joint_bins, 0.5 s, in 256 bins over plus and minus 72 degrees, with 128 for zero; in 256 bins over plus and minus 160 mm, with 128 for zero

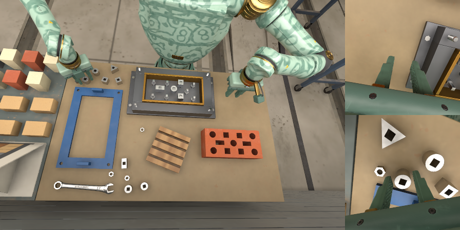R joints 96 86 -102 126 -128 93 -25, 369 -398 23, 0 0 -100, -62 79 0, 38. L joints 68 62 -53 138 135 -134 -52, 357 242 109, 1 0 -100, 12 -99 0, 31. Torso joints 281. Base. Camera 697 -24 691, -33 5 -94, -15 98 10

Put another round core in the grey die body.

132 129 132 130 129 136 125 44 128 128 128 128 128 128 128 72 128 128 128 128
